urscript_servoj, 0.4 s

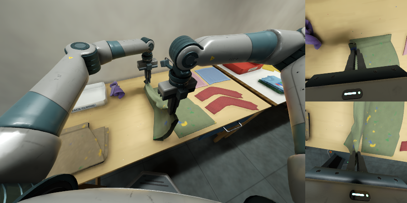R joints 103 25 -87 128 -76 89 77, 419 -55 1025, 0 -1 -100, 45 -89 1, 8. L joints 94 13 -101 58 99 -83 70, 764 98 921, 0 0 -100, 44 -90 0, 8. Torso joints 678. Base. Head 5 48. Camera 135 7 1401, 66 6 -75, 9 -100 0
servoj([1.7912, 0.4283, -1.5221, 2.2411, -1.3309, 1.5621, 1.3462]) # right
rq_move(240) # right
servoj([1.6434, 0.2305, -1.7702, 1.0115, 1.7241, -1.4513, 1.2250]) # left
rq_move(239) # left
set_torso([0.678])
set_base([0.000, 0.000, 0.0000])
set_head([0.0889, 0.8381])

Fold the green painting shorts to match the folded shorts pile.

servoj([1.7932, 0.3971, -1.5203, 2.2410, -1.3296, 1.5562, 1.3764]) # right
rq_move(246) # right
servoj([1.6478, 0.2654, -1.7693, 1.0613, 1.7183, -1.4492, 1.2397]) # left
rq_move(241) # left
set_base([0.005, -0.010, -0.0002])
